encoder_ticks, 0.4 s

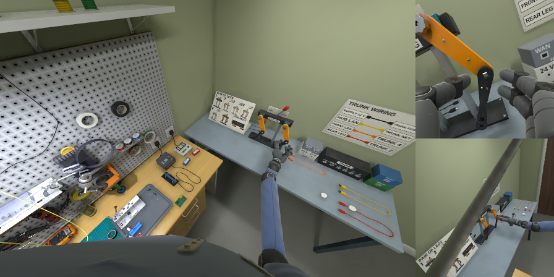R joints 11 -1 -3 77 20 3 119, 982 -311 148, 95 -30 1, -26 -84 -49, 46, tips 0 -35 177, 15 34 178, -15 34 178. Torso joints 903. Base. Camera 132 21 959, 65 22 -73, 32 -95 0
2174,2039,2018,2924,2277,2078,3406,46,0,-35,177,15,34,178,-15,34,178,903,0,0,2048

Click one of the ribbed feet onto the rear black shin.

2134,2019,2048,3002,2301,2002,3441,47,0,-35,177,15,33,177,-15,34,178,903,0,0,2048
